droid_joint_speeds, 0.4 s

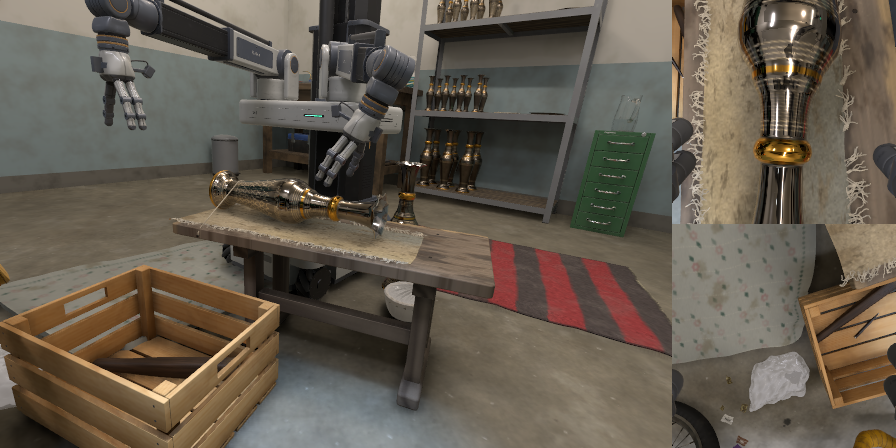R joints -13 93 215 0 -93 -77, 667 -23 559, 0 0 -100, 0 100 0, 126, tips 0 -75 146, 12 74 147, -12 74 147. L joints 47 81 67 21 -96 -37, 400 418 475, 8 -42 -90, -98 -18 -1, 117, tips 0 68 146, 12 -66 147, -12 -66 148. Torso joints 265. Camera 1040 886 593, -77 -57 -29, -60 80 6

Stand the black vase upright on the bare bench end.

[0.00, 0.00, 0.000, 0.00, 0.00, 0.00, 0.00, 0.000, 0.000, 0.000, 0.000, 0.000, 0.000, 0.000, 0.000, 0.000, -0.13, -0.32, -0.003, 0.01, 0.32, -0.04, 0.28, 0.000, -0.018, 0.000, 0.000, 0.033, 0.000, 0.000, 0.030, 0.000, 0.000]
